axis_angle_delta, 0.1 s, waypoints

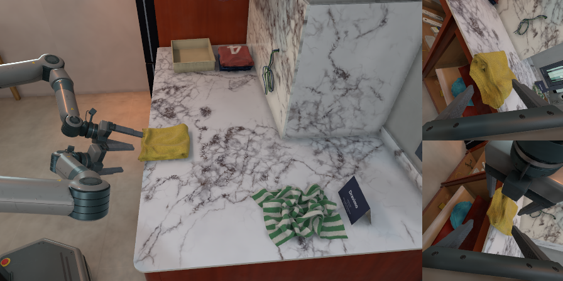R 616 -51 43, 84 20 -51, 52 -5 85, 110. L 685 32 50, 84 -20 -50, 37 -48 80, 110. Base. Camera 502 -1036 959, 35 66 -66, 88 -47 -1

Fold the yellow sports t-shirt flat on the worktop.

right position: 0.6 2.3 -1.3; rotation: 0.00 -1.00 -0.05 11.3
left position: 0.0 3.4 -1.5; rotation: -0.56 -0.60 0.57 16.8
base: 0.0 0.0 0.0
